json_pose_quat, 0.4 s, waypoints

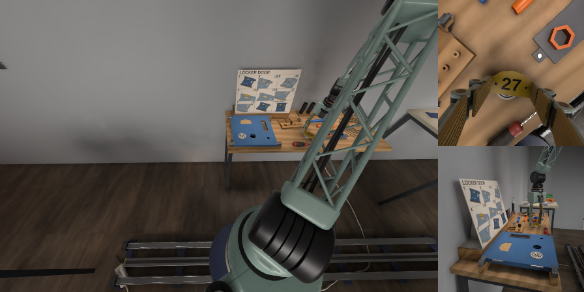R 380 -737 39, 0 0 -100, -98 -21 0, 79. Base. Camera 48 174 774, 56 -30 -77, -47 -88 0
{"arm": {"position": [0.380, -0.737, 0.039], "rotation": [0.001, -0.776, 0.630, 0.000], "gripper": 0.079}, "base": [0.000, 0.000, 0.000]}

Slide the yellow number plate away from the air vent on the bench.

{"arm": {"position": [0.389, -0.718, 0.047], "rotation": [0.000, -0.821, 0.570, -0.001], "gripper": 0.069}}
